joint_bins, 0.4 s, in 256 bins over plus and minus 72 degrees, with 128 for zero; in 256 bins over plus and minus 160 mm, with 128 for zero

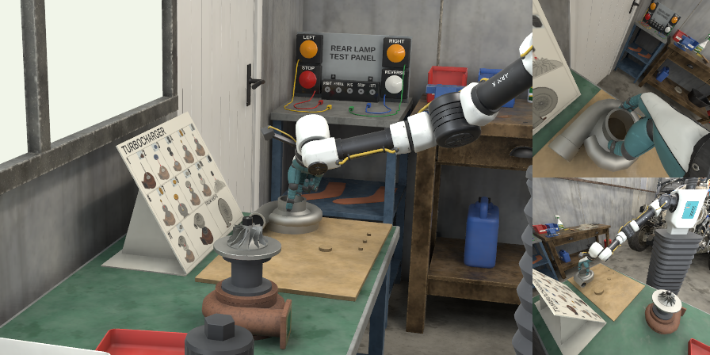R joints 7 53 54 14 -71 109, 283 -774 73, 17 -11 -98, -53 -85 0, 60, tips 16 15 125, 23 90 127, 6 90 125, -10 41 58, -21 41 52. Torso joints 442. Base. Camera 1161 1075 655, -39 -89 -25, -92 40 2

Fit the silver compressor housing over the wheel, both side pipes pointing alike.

126 130 132 130 126 129 120 128 128 128 128 128 128 128 128 128 128 129 127 128 129 127 128 128 128 128
